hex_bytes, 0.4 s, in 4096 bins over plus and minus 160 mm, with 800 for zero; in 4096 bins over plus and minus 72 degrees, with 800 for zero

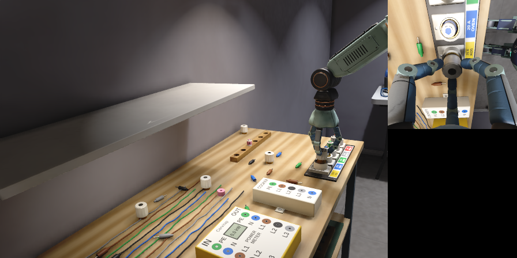R 417 422 969, -1 100 1, 34 1 -94, 35, tips 0 -26 146, 22 13 146, -22 13 146. Base. Camera 514, -3 30 95, 100 9 0

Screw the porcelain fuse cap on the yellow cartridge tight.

7FE7FD800804805AB6E2380086E7D375E7AF7AE8A079F7AC800800800
